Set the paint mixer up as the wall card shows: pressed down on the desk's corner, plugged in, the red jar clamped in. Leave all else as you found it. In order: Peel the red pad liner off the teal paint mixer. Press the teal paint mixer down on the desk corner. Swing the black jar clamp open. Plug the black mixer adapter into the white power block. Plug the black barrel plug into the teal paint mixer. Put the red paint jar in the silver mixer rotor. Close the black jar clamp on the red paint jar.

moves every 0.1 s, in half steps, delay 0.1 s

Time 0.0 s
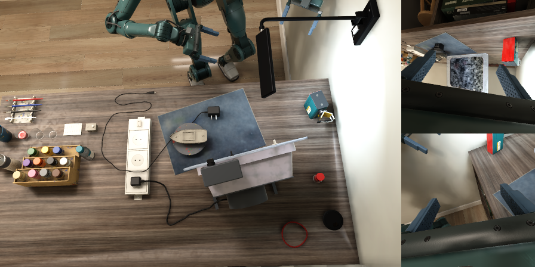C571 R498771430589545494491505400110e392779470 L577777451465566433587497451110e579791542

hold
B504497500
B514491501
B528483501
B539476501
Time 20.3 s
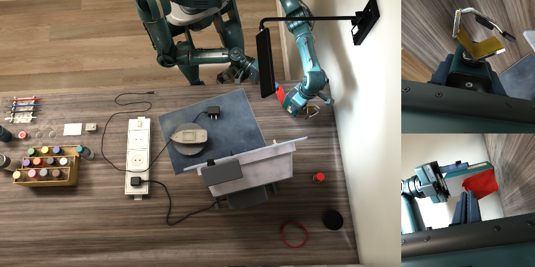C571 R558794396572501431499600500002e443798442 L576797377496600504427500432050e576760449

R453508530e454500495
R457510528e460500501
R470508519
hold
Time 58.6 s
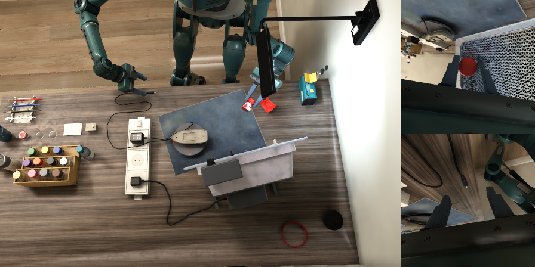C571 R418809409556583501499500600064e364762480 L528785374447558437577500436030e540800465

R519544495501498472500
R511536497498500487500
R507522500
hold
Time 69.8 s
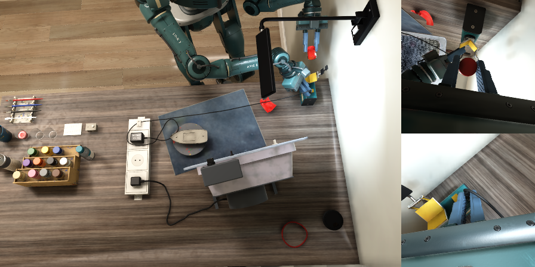C571 R589797390562570465451500413009e481754398 L591785429501558418600500502030e541800506

R499504497
R502504497
R503504499
R503504502
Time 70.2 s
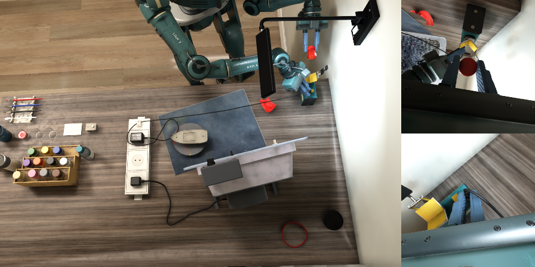C571 R589797390562570466452500412009e481754398 L591785430501557418600500502030e541800506

R502504504
R500504504
R497504505
R494504501
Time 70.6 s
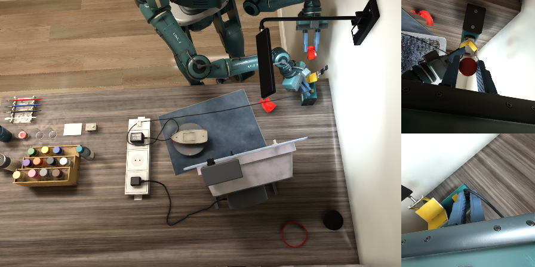C571 R590797391562570465451500413009e481754398 L591785429501558418600500502030e541800506

R494504499
R499502494
R500502493
R503502492
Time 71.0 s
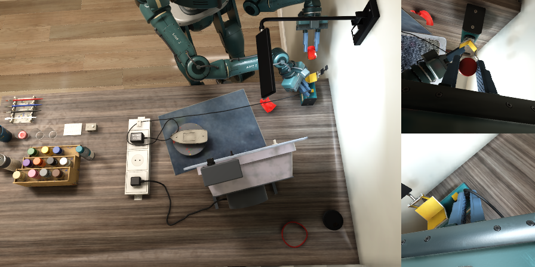C571 R589798391562570466452501412009e481754398 L591785429501558418600500502030e541800506

R506502494
R508502498
R507502500
R505502503
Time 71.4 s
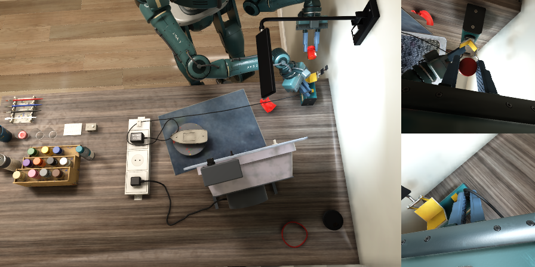C571 R590798390562571466452500412009e481754399 L591784429501557418600500502030e541800506

R503502507
R500502507
R499502506
R499502502
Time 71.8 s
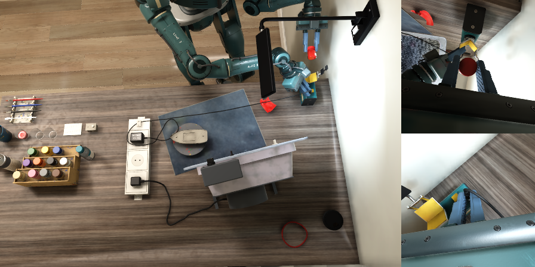C571 R590798391562571465451500413009e482754399 L591785429501558418600500502030e541800506

R501502498
hold
hold
R500506500
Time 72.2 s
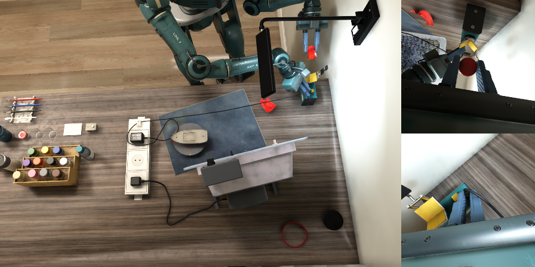C571 R589798391562571466452500412009e481754398 L591785429501558418600500502030e541800506

R498512499501500503500
R498516499
R497518501502500504500
R497518501
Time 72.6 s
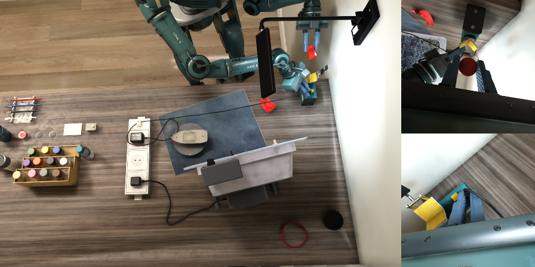C571 R589799391562571466452500412009e481754399 L591784430501557418600500502030e541800506

hold
hold
hold
R496522500503500507500
R496528500
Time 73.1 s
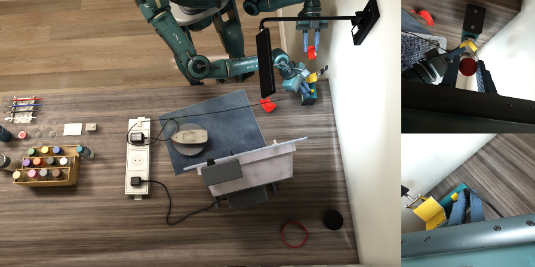C571 R589799391562571466452500412009e481754399 L591785430501557418600500502030e541800506

R493530500504500509500
R493534500
R490538501505502510500
R490542501
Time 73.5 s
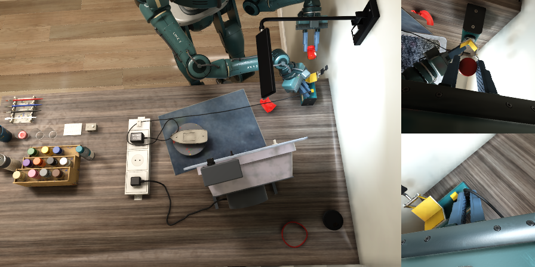C571 R589800391562571466452500412009e482754399 L591784430502557418600500502030e541800506

R491542499
R491540499
R494530499505502508500
R496518500501502506500
R498508499501500503500
